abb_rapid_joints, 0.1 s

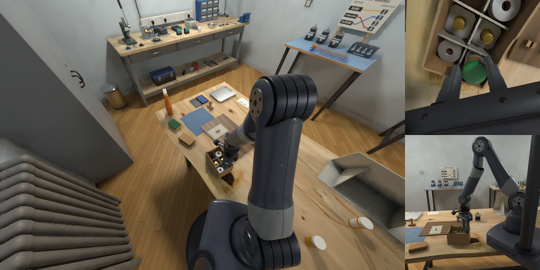R joints -24 42 111 0 27 -63, 379 139 100, 0 0 -100, 100 -6 0, 36. Torso joints 572. Base. Camera 12 175 810, 58 17 -79, 28 -96 0
MoveAbsJ [-23.5,42.3,110.9,-0.3,26.8,-62.7], vmax, fine, tool0;
g_MoveTo 36.2;
Set_torso [572.4];
Set_base [0.0,0.0,0.0];

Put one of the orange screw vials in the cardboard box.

MoveAbsJ [-23.5,43.9,110.8,-0.4,25.3,-62.8], vmax, fine, tool0;
g_MoveTo 0.1;
Set_base [0.1,-0.1,0.0];
